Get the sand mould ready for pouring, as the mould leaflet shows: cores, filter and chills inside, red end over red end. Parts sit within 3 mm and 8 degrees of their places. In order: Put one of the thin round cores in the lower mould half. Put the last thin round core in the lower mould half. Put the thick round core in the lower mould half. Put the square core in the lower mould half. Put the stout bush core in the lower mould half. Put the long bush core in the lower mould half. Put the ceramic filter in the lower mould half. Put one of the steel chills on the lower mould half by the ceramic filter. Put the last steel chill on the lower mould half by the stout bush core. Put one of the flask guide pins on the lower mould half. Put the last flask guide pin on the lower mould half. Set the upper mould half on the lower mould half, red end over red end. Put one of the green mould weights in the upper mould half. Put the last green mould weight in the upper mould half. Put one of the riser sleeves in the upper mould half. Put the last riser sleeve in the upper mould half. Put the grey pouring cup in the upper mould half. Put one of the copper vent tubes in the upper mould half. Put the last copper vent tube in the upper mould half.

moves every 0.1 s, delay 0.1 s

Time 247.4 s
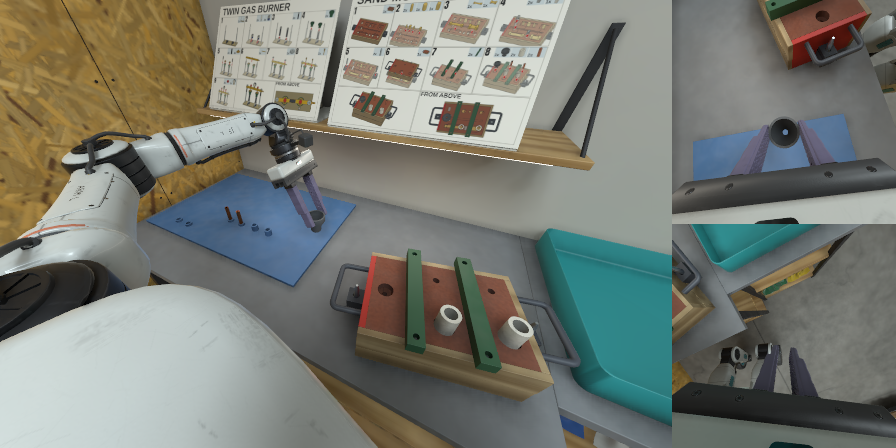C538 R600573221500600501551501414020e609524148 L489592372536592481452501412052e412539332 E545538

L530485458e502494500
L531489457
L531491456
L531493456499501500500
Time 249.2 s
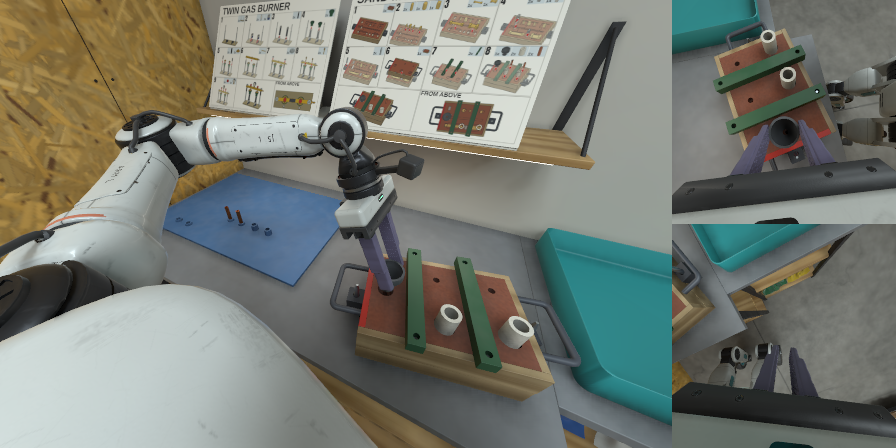C538 R600573221500600501551501414020e609524148 L528585318535591480451500413052e430532339 E545538

hold
L499501499
L499502499
L499504499
L500505500
L500505500
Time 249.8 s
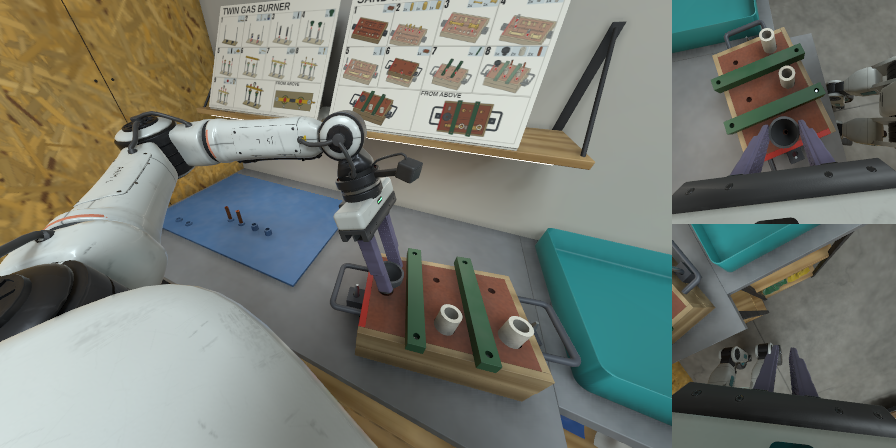C538 R600573221500600501551501414020e609524148 L527586318535592480451500413052e429533339 E545538

L500504500
L500504500
L500505500
L500505500
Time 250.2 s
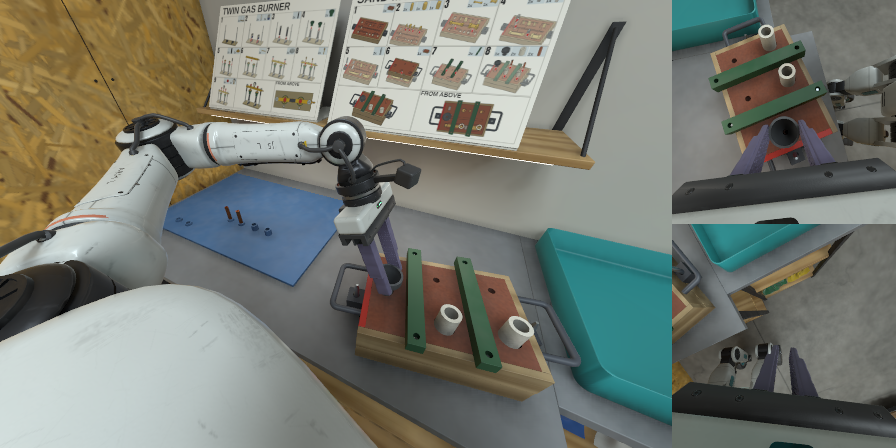C538 R600573221500600501551501414020e609524148 L527588318535591480451500413052e429533339 E545538

L500505500
L500505500
L500503500
L500501500
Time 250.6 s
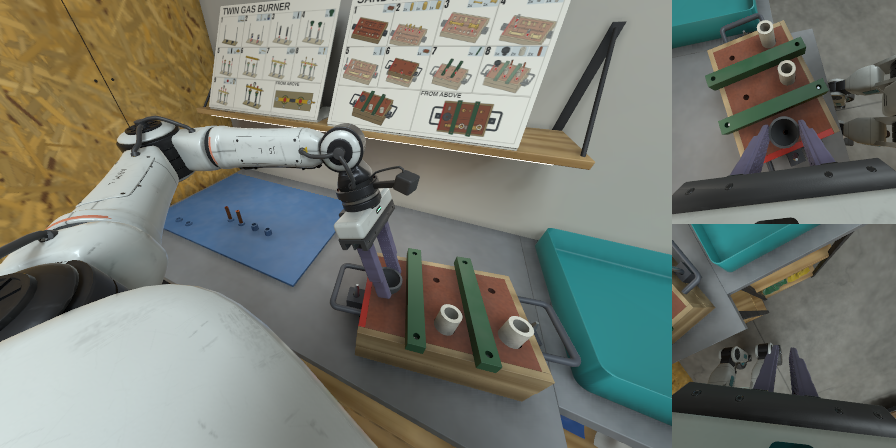C538 R600573221500600501551501414020e609524148 L527590318535591480451500413052e429534339 E545538

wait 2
L500501500500501500510
hold
L500501500500500500500
hold
